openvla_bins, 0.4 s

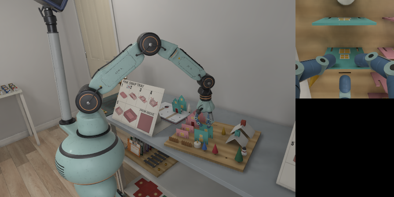R 321 141 1164, 11 92 37, -38 -31 87, 32, tips 0 -23 146, 21 12 146, -21 12 146. Base. Camera 701, -10 -92 -38

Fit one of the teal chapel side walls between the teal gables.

129 133 130 128 128 128 35 128 132 128 124 125 128 132 125 128 128 128 128
